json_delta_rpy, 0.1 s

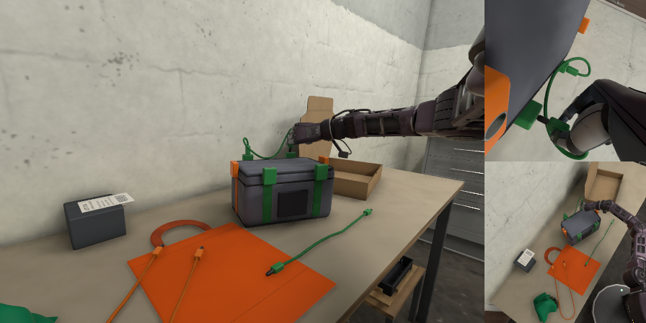R 181 -772 199, 42 -85 -34, 90 43 3, 3, tips 13 28 104, 13 49 105, 6 37 53, -9 36 47, -18 35 43. Base. Camera 281 26 314, 7 -97 -22, -100 -8 1

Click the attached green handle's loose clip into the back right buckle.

{"arm": {"position": {"x": 0.0, "y": 0.0, "z": -1.3}, "grip": 0.00}}
